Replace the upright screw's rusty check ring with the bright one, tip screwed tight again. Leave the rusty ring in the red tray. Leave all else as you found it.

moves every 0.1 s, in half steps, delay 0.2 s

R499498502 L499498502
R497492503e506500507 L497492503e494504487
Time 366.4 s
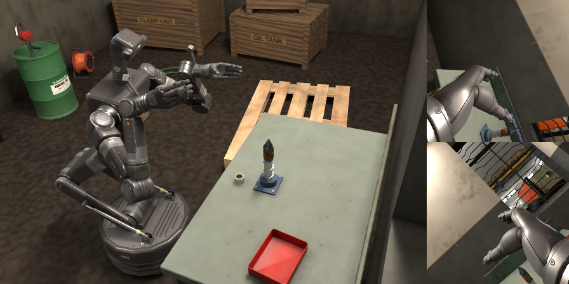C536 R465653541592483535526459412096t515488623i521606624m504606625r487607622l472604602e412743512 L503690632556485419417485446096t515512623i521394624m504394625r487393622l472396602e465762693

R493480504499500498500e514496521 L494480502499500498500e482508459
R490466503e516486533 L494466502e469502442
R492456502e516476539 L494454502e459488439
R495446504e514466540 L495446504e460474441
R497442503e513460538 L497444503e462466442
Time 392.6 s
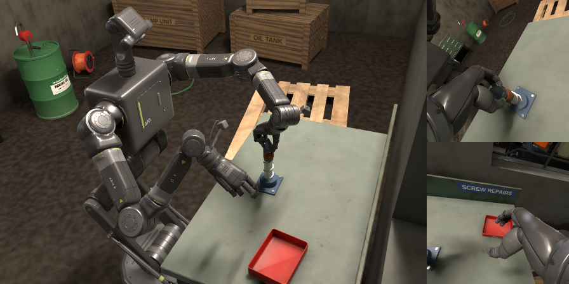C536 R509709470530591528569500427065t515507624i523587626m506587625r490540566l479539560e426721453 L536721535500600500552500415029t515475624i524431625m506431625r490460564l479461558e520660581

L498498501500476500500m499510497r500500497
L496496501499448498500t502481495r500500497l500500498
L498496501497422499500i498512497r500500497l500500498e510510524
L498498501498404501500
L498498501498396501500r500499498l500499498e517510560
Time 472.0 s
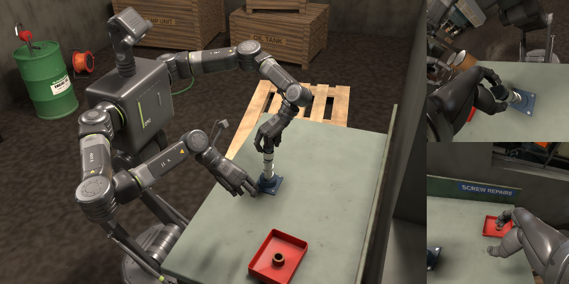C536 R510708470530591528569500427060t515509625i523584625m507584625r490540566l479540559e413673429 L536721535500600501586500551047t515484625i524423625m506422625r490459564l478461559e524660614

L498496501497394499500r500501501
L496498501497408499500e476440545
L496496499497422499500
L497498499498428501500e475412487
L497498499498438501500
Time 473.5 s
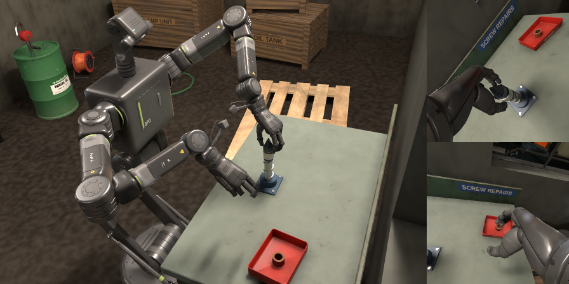C536 R510708470530591528569500427060t515509625i523584625m507584625r490540566l479540559e414673429 L536721535500600500418499558048t515484625i524422625m506422625r490460566l478461559e518638619

L496498499500386500500
L496498501500386500500e497508396
L496500501500386500500
L497500503501388502500e490514413
L497500503501390502500e486512423
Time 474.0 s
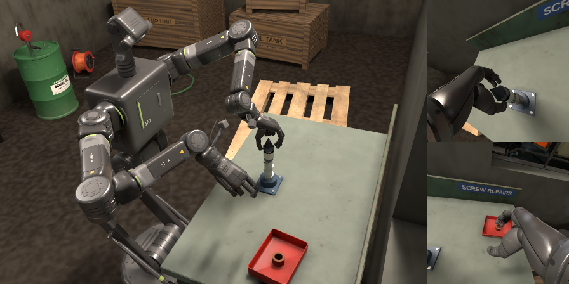C536 R510708469530591528569500427060t515509625i523584625m507584625r490540566l479540559e413673429 L536720535500600499408500460048t515484625i524422625m506422625r490460566l478461559e519641595

L498498501502398499500
L498496501502418499500
L499498503500446500500
L499498504498476501500
hold
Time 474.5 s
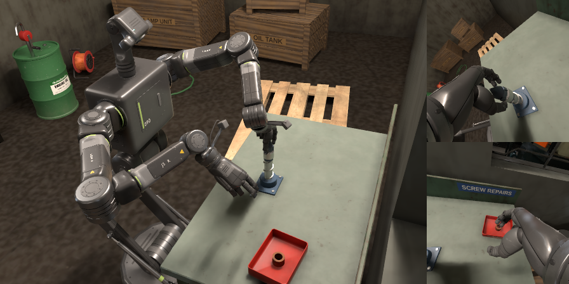C536 R510708469530591528569500427060t515509625i523584625m507584625r490540566l479540559e413673429 L536720535500600500472500404048t515484625i524422625m506422625r490460566l478461559e517646582

hold
Lt500499500
Lt500495500i500505500m500505500
hold
Lt500495500m500505500
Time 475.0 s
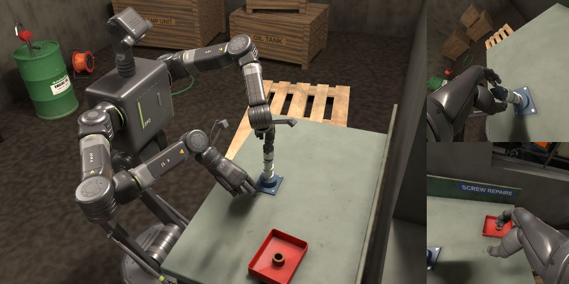C536 R509708470530591528569500427060t515509625i523584625m507584625r490540566l479540559e413673429 L536720535500600500477500403045t515483625i524423625m506423625r490460566l478461559e517646582

Lt500495500i500504500m500505500
Lt500501500i500504500m500505500
Li500504500m500505500
Lt500501500i500504501m500499500
Lt500492499i499501500m500502499
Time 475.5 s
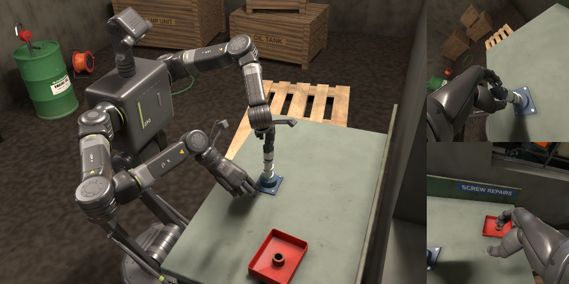C536 R509708470530591528569500427060t515509625i523584625m507584625r490540566l479540559e413673429 L536720535500600500477500403036t515481625i524430625m506430626r490460566l478461559e517646582

Lt501483497i499504499m500506498r500500498l501499498
Lt501482496i499505498m500508498r500500497
L499500503500516500500t501485497i499507498r500500497l501500497
L501500504500544500500t501485496i499508498m500509497r500500497l500500498
L501500504500570500500r500500497l500500498e500476527
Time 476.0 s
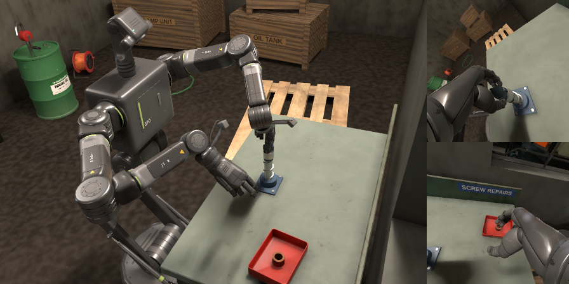C536 R510708469530591528569500427060t515509625i523584625m507584625r490540566l479540559e413673429 L536721535500600500473500404032t515478624i524431625m506430625r490460563l479460557e517646582

L501500504500590500500r500500497l500500498
L501500502500602500500
L501498502500606500500t501483497i499505499r500499497l500499498e505472570
L501498504500604500500t501480496i499506499m500510497l500499498
L501500504500604500500t501478495m500511497r500499498l500499498e505486591
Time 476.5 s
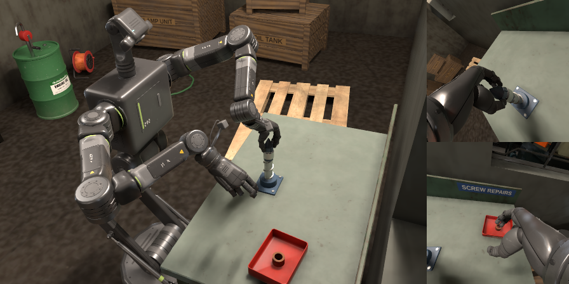C536 R509708470530591528569500427060t515509625i523584625m507584625r490540566l479540559e414673429 L536721535500600500412500453032t515478624i524433625m506430625r490460559l479460554e518640594

L501500504498604501500t500477494i498507498r500499498l500499498
L501500504498606501500e501510598
L501500504500602500500r499499499
L501500504500602500500e493512584
L501500504498590501500
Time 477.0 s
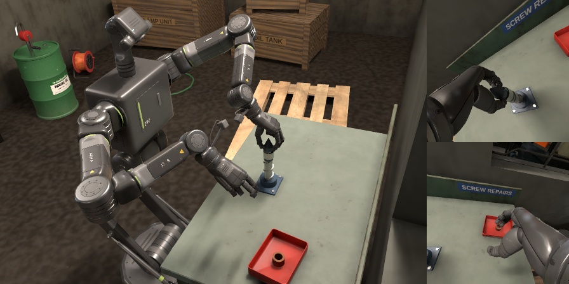C536 R510708470530591528569500427060t515509625i523584625m507584625r490540566l479540559e413673429 L535721535500600501411499546031t516477624i524432625m506431625r490459556l478458551e519640618

L501500504498574501500t499479494i499508498r500498499e490494535
L501500504498560501500
L503500501500556500500
L503500501500556500500e510546524
L503500501498556501500e517578528
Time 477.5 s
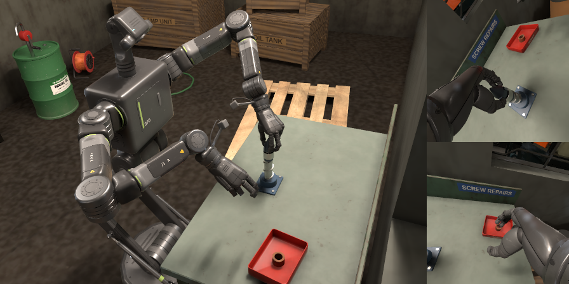C536 R510708470530591528569500427060t515509625i523584625m507584625r490540566l479540559e413673429 L535721535500600500459500591030t515477624i525432625m506430625r490457556l478458551e517640628

L503500501499558503500e518590524
L502498499501564502500e519594507
L502498499501574502500e518602490
L502500499501586502500
L501500502501596502500
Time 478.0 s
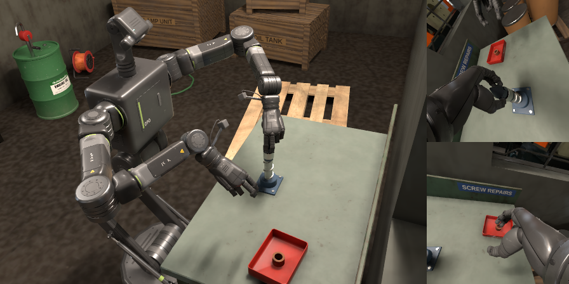C536 R510708470530591528569500427060t515509625i523584625m507584625r490540566l479540559e414673429 L536721535501600500516500599029t515476624i525432625m506432625r490457556l478458551e521662632

L500500500501604502500i497510497
L500500500501604502500
L500498500501604502500e509508395
L498498501501606502500e504492386
L498498501503608501500t499482495m501511496
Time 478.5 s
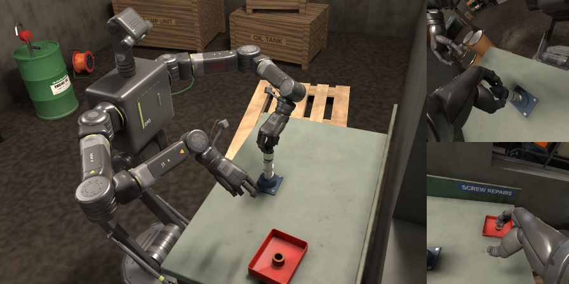C536 R510708470530591528569500427060t515509625i523584625m507584625r490540566l479540559e414673429 L536721535501600500588500548029t515475624i525431625m505431625r490457556l478458551e525671612

L498498501502606499500e489492399
L496498501502606499500e485480406
L497498503502608499500e482458416
L499498503503604501500e479460433
L499498503503590501500t500487497i498507499m501508497e482468455
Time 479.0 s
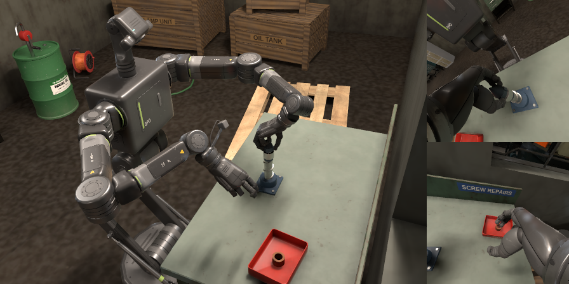C536 R510708470530591528569500427060t515509625i523584625m507584625r490540566l479540559e413673429 L536721535501600499589499454029t514476624i525432625m506432625r490457555l478458551e522665587

L499498503500574500500i498506499
L499498504500546500500
hold
Lt501485497i498507498
Lt501483496i498508498m501509497
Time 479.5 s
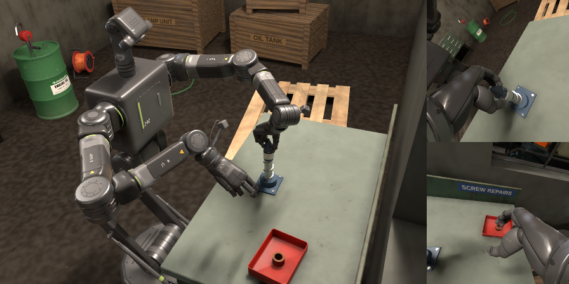C536 R509708470530591528569500427060t515509625i523584625m507584625r490540566l479540559e413673429 L536721535500600500552500415030t514476624i524432625m506432625r490457555l478458551e520660581

Lt501485497i498507499m501507498
Lt500494499i499502499m500503499
L499498504500496500500t500501500i500499500m500499500
Lt500501500i500498500m500499500
L499498503500496500500t500502500i500498500m500498500
L499498503500492500500t501502500i500497500m500497500e499498496
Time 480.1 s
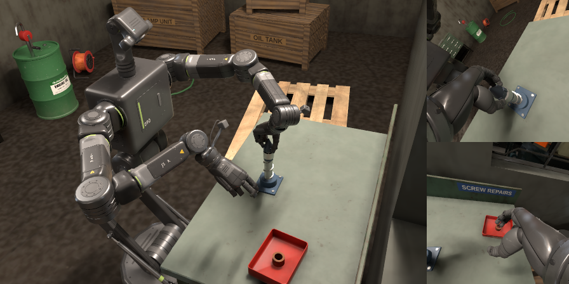C536 R510708470530591528569500427060t515509625i523584625m507584625r490540566l479540559e413673429 L536721535500600500553500415033t513478624i525431625m505430625r490457556l478458551e520661581

L499498503500486500500t501505500i500494500m501494500r500501501l500500501e499496496
L499498503500468500500t501505500i499492500m501491500r500502504l500501504
L499498503500446500500m501494500l500501503
L499498503498420501500i499497500m501498500r500501506l501502505
L499500504497398499500t501501500l500500503e517508553
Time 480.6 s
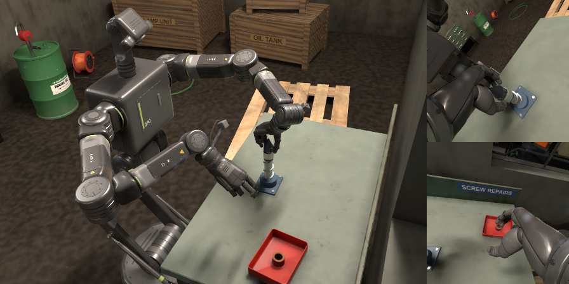C536 R509708470530591528569500427060t515509625i523584625m507584625r490540566l479540559e413673429 L536721535500600501572500431047t514484624i524422625m506422625r490459559l478459554e520661582

L499500504500388500500r500500504l500500503
L499498504500388500500r500500502e516498585
L497498503498386501500r500500502l501500501
L497496503497386499500l501500501e506488613
L499496503498388501500
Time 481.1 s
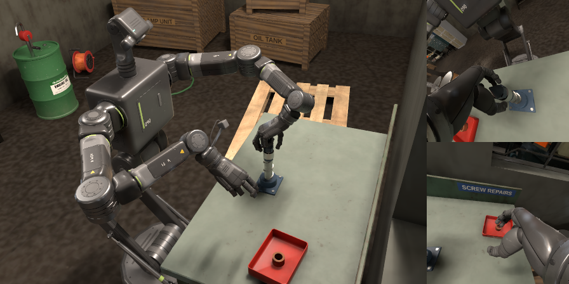C536 R510708470530591528569500427060t515509625i523584625m507584625r490540566l479540559e413673429 L536722535500600501598499521048t515484624i524422625m507422625r490459564l478460558e524662602

Re503500501 L499496503498388501500r500501501l500501501e489478604
L498498501497388499500
L498496501497392499500e478454576
L496496501497406499500
L496496499499422498500e479434519
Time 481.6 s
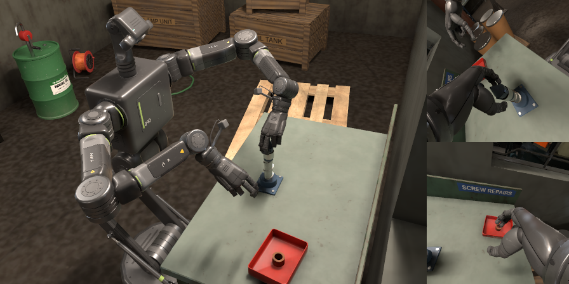C536 R510708470530591528569500427060t515509625i523584625m507584625r490540566l479540559e413673429 L536721535500600501534499594048t515484624i524422625m507422625r490460566l478461559e522655627

L496498499500430500500e477418493
L497498499498438501500
L498498501498448501500
L496498501500456500500e471418448
L497496503500458500500e476442457
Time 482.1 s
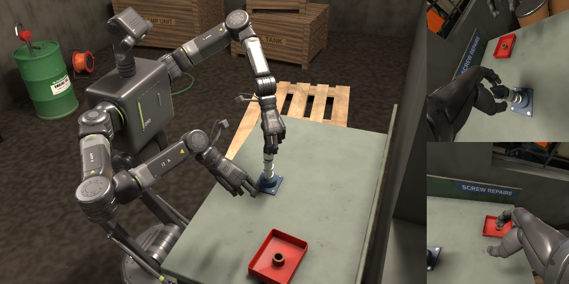C536 R510708470530591528569500427060t515509625i523584625m507584625r490540566l479540559e414673429 L536721535500600500474500597048t515484624i524422625m507422625r490460566l478461559e515635625

L498496501500458500500e492480482
L499500503501456502500e508516504
L500500500500438500500e523546514
L501498502500416500500e533568504
L502494499499398498500e537572478
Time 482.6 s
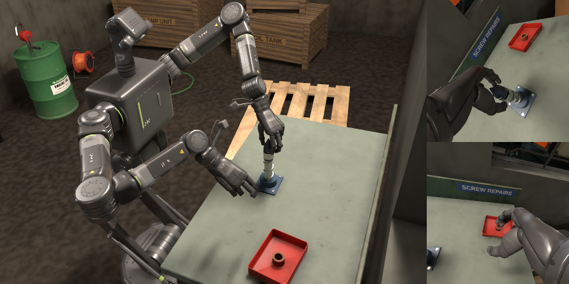C536 R510708470530591528569500427060t515509625i523584625m507584625r490540566l479540559e414673429 L535722535499600501436499577048t515484624i524422625m507422625r490460566l478461559e514632621

L500496500499390498500
L498498501499388498500
L496498501500388500500e501502395
L496498501503386501500
L496498501503388501500e493512404
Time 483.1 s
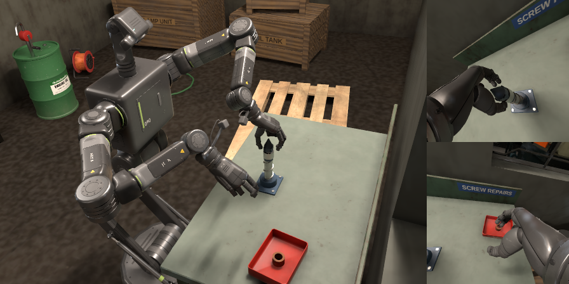C536 R510708470530591528569500427060t515509625i523584625m507584625r490540566l479540559e414673429 L536721535500600499400500490048t515484624i524422625m507422625r490460566l478461559e520641605

L496500501500388500500e487508412
L499500503500388500500
L499498503500398500500e492524442
L499498503501418502500
L499498503500448500500
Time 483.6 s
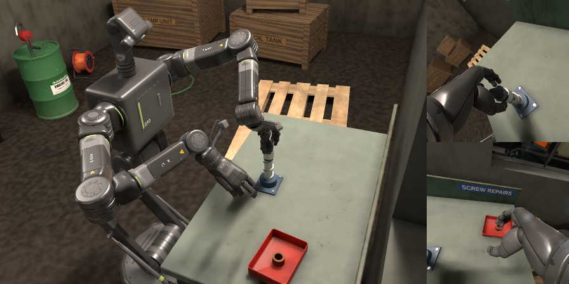C536 R510708469530591528569500427060t515509625i523584625m507584625r490540566l479540559e414673429 L536721535500600500455500411048t515484624i524422625m507422625r490460566l478461559e518645585

L499500503500478500500
hold
L499498503500500500500
hold
hold
hold
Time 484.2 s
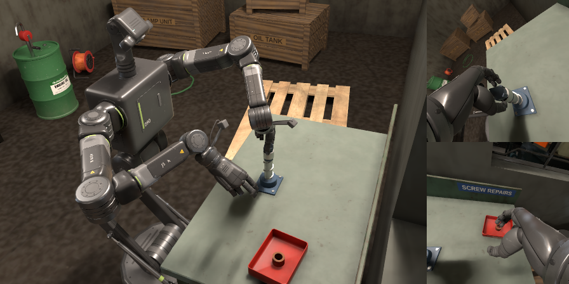C536 R509708470530591528569500427060t515509625i523584625m507584625r490540566l479540559e413673429 L536721535500600500477500403048t515484624i524422625m507422625r490460566l478461559e517648582

hold
L499500504
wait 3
Lt500495500i500505500m500505500
hold
Lm500505500
Lt500496500i500504500m500505500
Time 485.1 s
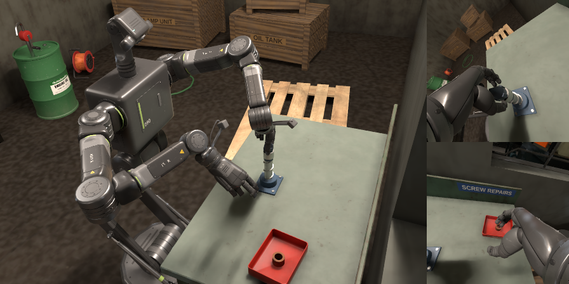C536 R510708470530591528569500427060t515509625i523584625m507584625r490540566l479540559e413673429 L536721535500600500477500403043t515482624i524424625m507425625r490460566l478461559e517648582

Li500504500m500505500
Lt500496500i500504500m500505500
Lt500496500i500504500m499500500
Lt500501500i500504500
Lt500499500i500499500m500502499
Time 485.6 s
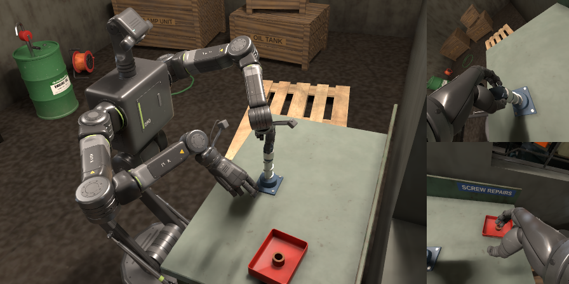C536 R510708470530591528569500427060t515509625i523584625m507584625r490540566l479540559e413673429 L536721535500600500477500403032t515477625i524431625m506430626r490460566l478461559e517648582

Lt501482496i499507499m500510497r500500499l501500499
Lt503467489i498514496m500517494r500500497l501500497
Lt504463485i498517494m499519492
L499496503500518500500t504463484i498519493m499519492r500500497l501500497
L499496503500544500500t504462484m499520492r500500497
L499496504500570500500i498520494l501499498e501474529
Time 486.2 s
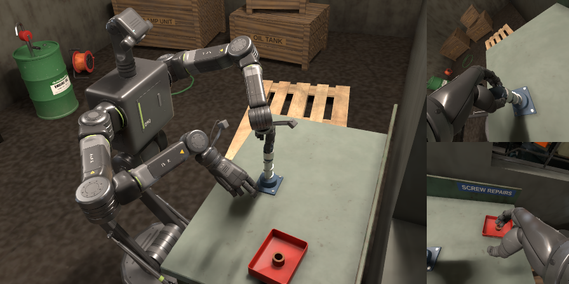C536 R510708469530591528569500427060t515509625i523584625m507584625r490540566l479540559e413673429 L536721535500600500472500404027t516474624i523432625m507432625r490460563l479461556e517647582

L499496504500588500500t504461483r500500497l500500498
L501496504500600500500l500500498
L501496504498602501500t504459481i498520493m497521491r500499497l500500498e504472568
L501496504498604501500l500499498
L499496504500602500500
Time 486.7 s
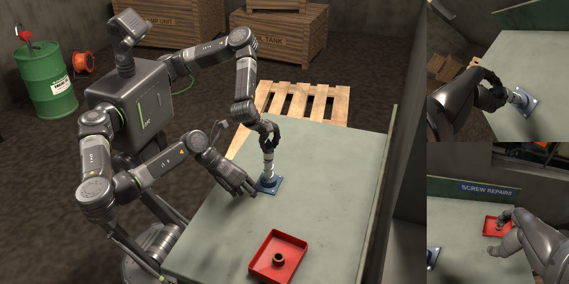C536 R509708469530591528569500427060t515509625i523584625m507584625r490540566l479540559e413673429 L536721535500600500412500453027t516475624i523433625m508433625r490460559l479460553e518641595

L499496504500604500500t504458481r499499499l500499499e504498593
L499496504498602501500
L499496504498604501500e496512595
L500498506498604501500r500499499l500499500
L502496506497592499500e490508568
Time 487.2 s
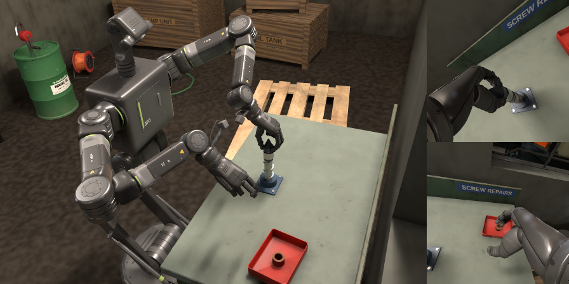C536 R510708470530591528569500427060t515509625i523584625m507584625r490540566l479540559e413673429 L536721534499600501410499543027t516475624i524433625m508433625r490459557l478459551e519641618

L502498506498576501500e489492537
L502498506500564500500
L501498504500558500500
L503496503498558501500e506538527
L503496503498556501500e514570531
